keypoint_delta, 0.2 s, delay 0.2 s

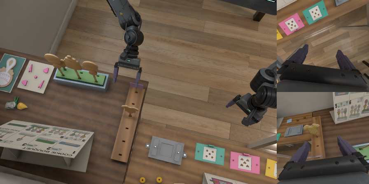R -53 1022 440, -19 60 -78, -97 -1 23, 94. L 430 972 277, -10 99 0, -67 -7 74, 94. Base. Camera 1194, 1 93 36, 100 -1 0

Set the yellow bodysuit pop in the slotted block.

R531502435499499499499499499 L500500500 B500500500
